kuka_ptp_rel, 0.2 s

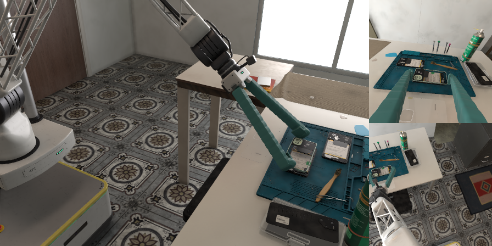R joints -22 31 106 -101 17 -63, 1105 284 44, 76 -2 -65, -1 -100 1, 163. Torso joints 158. Camera 1198 -592 639, -41 74 -53, 87 49 0

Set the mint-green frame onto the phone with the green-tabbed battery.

PTP_REL {A1 -0.11, A2 0.74, A3 -0.45, A4 -0.75, A5 0.15, A6 0.86}
GRIP(154.6)
